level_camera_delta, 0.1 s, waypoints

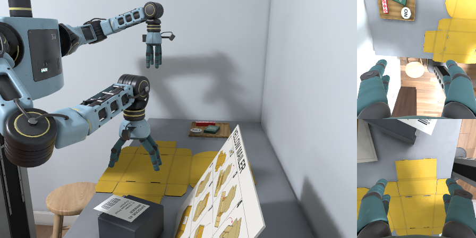R -123 378 833, -1 100 1, -99 -2 13, 112, tips 19 -66 131, 19 66 131, -19 66 131, -19 -66 131. L -105 157 1387, 0 100 0, -5 0 -100, 112, tips 19 66 131, 19 -66 131, -19 -66 131, -19 66 131. Base. Camera 501, 0 28 96, 100 0 0

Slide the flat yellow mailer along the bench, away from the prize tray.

R494506493499495499500t500500500i500500500m500500500r500500500 L500500500500500500500 B500500500
